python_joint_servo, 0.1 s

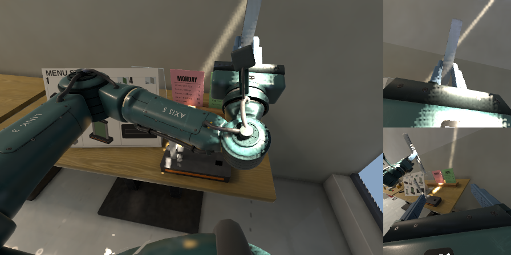R joints -28 21 72 137 -63 74 -38, 281 -364 295, 83 55 -7, 55 -83 -5, 110. L joints 86 10 -91 119 -26 -108 -98, 477 -23 416, 93 2 36, 2 -100 0, 22. Torso joints 334. Base. Head 11 42. Camera 111 16 518, 73 14 -67, 19 -98 0
right.servo_j([-0.487, 0.364, 1.254, 2.392, -1.092, 1.294, -0.658])
right.gripper.move(0.110)
left.servo_j([1.508, 0.180, -1.583, 2.069, -0.458, -1.881, -1.704])
left.gripper.move(0.022)
torso.move(0.334)
base.move(0.000, 0.000, 0.000)
head.move(0.188, 0.737)

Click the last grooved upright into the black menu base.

left.servo_j([1.444, 0.159, -1.649, 1.960, -0.523, -1.825, -1.623])
left.gripper.move(0.000)
